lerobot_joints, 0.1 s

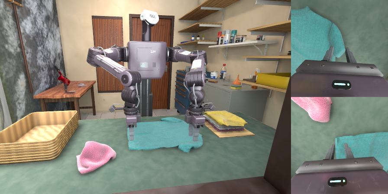R joints 88 23 -109 68 -71 6 47, 571 -159 72, 0 0 -100, -100 2 0, 30. L joints 86 11 -109 45 -73 10 35, 619 143 72, 0 0 -100, 100 -2 0, 40. Torso joints 765. Base. Camera 1231 -196 453, -95 15 -27, 16 99 0
{"right_j1.pos": 88.0, "right_j2.pos": 23.3, "right_j3.pos": -109.0, "right_j4.pos": 67.9, "right_j5.pos": -70.8, "right_j6.pos": 5.6, "right_j7.pos": 47.2, "right_grip.pos": 28, "left_j1.pos": 85.6, "left_j2.pos": 11.3, "left_j3.pos": -108.7, "left_j4.pos": 45.5, "left_j5.pos": -72.9, "left_j6.pos": 10.2, "left_j7.pos": 35.3, "left_grip.pos": 36, "t1.pos": 764.9, "forward.pos": 0.0, "left.pos": 0.0, "turn_left.pos": 0.0}

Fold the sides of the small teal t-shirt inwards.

{"right_j1.pos": 86.7, "right_j2.pos": 22.0, "right_j3.pos": -109.9, "right_j4.pos": 65.5, "right_j5.pos": -69.5, "right_j6.pos": 5.8, "right_j7.pos": 46.6, "right_grip.pos": 28, "left_j1.pos": 84.5, "left_j2.pos": 11.1, "left_j3.pos": -109.2, "left_j4.pos": 44.2, "left_j5.pos": -71.8, "left_j6.pos": 10.1, "left_j7.pos": 34.6, "left_grip.pos": 33, "t1.pos": 759.8, "forward.pos": 0.0, "left.pos": 0.0, "turn_left.pos": 0.0}
